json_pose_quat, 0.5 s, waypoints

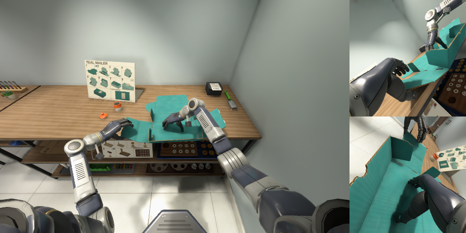R 584 10 15, 3 3 -100, 16 99 3, 96, tips 15 -12 122, 21 104 125, 4 106 125, -13 105 122, -28 103 103. L 527 267 69, 51 -41 -75, -59 47 -66, 61, tips 15 -8 124, 21 -84 125, 4 -84 125, -13 -85 122, -28 -87 109. Base. Head 0 45. Camera 111 1 596, 71 0 -70, 0 -100 0
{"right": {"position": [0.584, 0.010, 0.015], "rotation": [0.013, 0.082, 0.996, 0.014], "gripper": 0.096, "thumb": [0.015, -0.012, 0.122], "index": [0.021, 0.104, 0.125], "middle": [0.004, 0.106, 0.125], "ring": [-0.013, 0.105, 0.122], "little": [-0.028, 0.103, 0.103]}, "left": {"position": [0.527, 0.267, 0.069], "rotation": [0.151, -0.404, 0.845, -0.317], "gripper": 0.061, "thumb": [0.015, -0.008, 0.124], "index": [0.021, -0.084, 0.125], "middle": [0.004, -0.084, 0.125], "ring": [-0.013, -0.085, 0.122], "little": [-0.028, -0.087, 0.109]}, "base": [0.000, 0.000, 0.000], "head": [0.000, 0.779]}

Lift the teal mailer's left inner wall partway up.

{"right": {"position": [0.580, 0.006, -0.005], "rotation": [0.000, 0.083, 0.997, 0.000], "gripper": 0.086, "thumb": [0.019, -0.006, 0.124], "middle": [0.005, 0.095, 0.127], "ring": [-0.012, 0.105, 0.122], "little": [-0.028, 0.102, 0.104]}, "left": {"position": [0.535, 0.199, 0.146], "rotation": [0.105, -0.360, 0.890, -0.260], "gripper": 0.059, "thumb": [0.015, -0.010, 0.125], "ring": [-0.012, -0.085, 0.121], "little": [-0.028, -0.086, 0.109]}}
